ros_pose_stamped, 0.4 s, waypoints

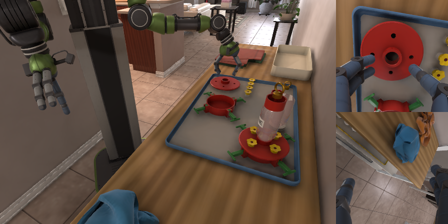R 491 -149 229, 64 11 -76, 77 -4 64, 126, tips 0 -75 146, 12 74 147, -12 74 147. L 210 568 78, 0 0 -100, 67 74 0, 58, tips 0 38 145, 12 -37 147, -12 -37 146. Base. Camera 1016 -7 510, -78 25 -57, 33 94 -5
right_pose: {position: {x: 0.4915, y: -0.1487, z: 0.2286}, orientation: {x: 0.662, y: 0.665, z: 0.282, w: 0.199}}
right_gripper: {position: 0.1261}
right_thumb: {thumb_x: 0.0000, thumb_y: -0.0749, thumb_z: 0.1456}
right_index: {index_x: 0.0115, index_y: 0.0737, index_z: 0.1467}
right_middle: {middle_x: -0.0115, middle_y: 0.0737, middle_z: 0.1467}
left_pose: {position: {x: 0.2098, y: 0.5680, z: 0.0783}, orientation: {x: 0.362, y: 0.932, z: 0.001, w: 0.002}}
left_gripper: {position: 0.0576}
left_thumb: {thumb_x: 0.0000, thumb_y: 0.0378, thumb_z: 0.1455}
left_index: {index_x: 0.0115, index_y: -0.0369, index_z: 0.1465}
left_middle: {middle_x: -0.0115, middle_y: -0.0369, middle_z: 0.1462}
base: {forward: 0.0000, left: 0.0000, turn_left: 0.000}

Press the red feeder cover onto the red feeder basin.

right_pose: {position: {x: 0.4920, y: -0.1485, z: 0.2287}, orientation: {x: 0.662, y: 0.665, z: 0.283, w: 0.199}}
right_index: {index_x: 0.0115, index_y: 0.0736, index_z: 0.1467}
right_middle: {middle_x: -0.0115, middle_y: 0.0736, middle_z: 0.1468}
left_pose: {position: {x: 0.2097, y: 0.5681, z: 0.0611}, orientation: {x: 0.362, y: 0.932, z: 0.001, w: -0.001}}
left_gripper: {position: 0.0580}
left_thumb: {thumb_x: 0.0000, thumb_y: 0.0375, thumb_z: 0.1454}
left_index: {index_x: 0.0115, index_y: -0.0371, index_z: 0.1465}
left_middle: {middle_x: -0.0115, middle_y: -0.0366, middle_z: 0.1461}
base: {forward: 0.0001, left: 0.0000, turn_left: 0.000}
